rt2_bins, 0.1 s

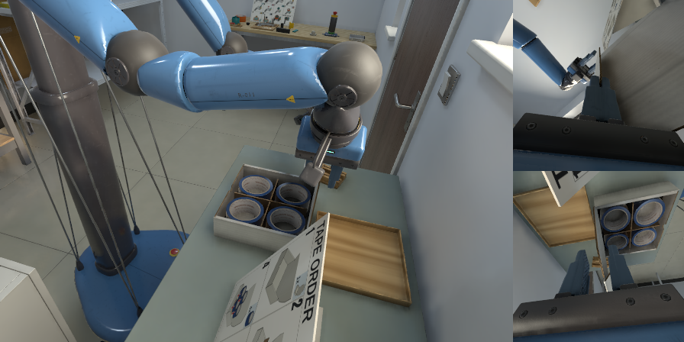R 694 -138 286, -6 37 -93, -99 -15 0, 30. L 631 116 255, 15 -99 0, 80 12 -59, 2. Base. Camera 748 -595 607, -29 75 -59, 91 41 7

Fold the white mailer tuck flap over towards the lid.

0 128 128 128 128 128 128 174 127 128 129 127 134 128 254 128 128 128
